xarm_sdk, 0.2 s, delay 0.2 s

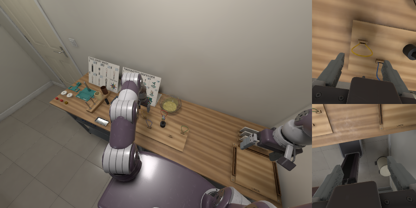R 304 -280 491, 0 0 -100, 0 -100 0, 94. L 500 360 166, -1 -1 -100, -2 -100 1, 80. Base. Head 24 52. Camera 12 32 977, 56 25 -79, 41 -91 0
right.set_servo_cartesian([303.6, -280.2, 491.3, -180.0, 0.1, 0.0])
right.set_gripper_position(850)
left.set_servo_cartesian([500.1, 360.1, 166.4, 179.6, 0.4, -1.0])
left.set_gripper_position(720)
base.move(0.0, 0.0, 0.0)
head.move(23.9, 52.1)

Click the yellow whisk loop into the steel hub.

right.set_servo_cartesian([303.2, -280.6, 491.3, -180.0, 0.0, 0.0])
left.set_servo_cartesian([500.0, 365.8, 157.1, 179.7, 0.0, -0.6])
base.move(0.0, 0.1, 0.0)
head.move(23.8, 52.1)
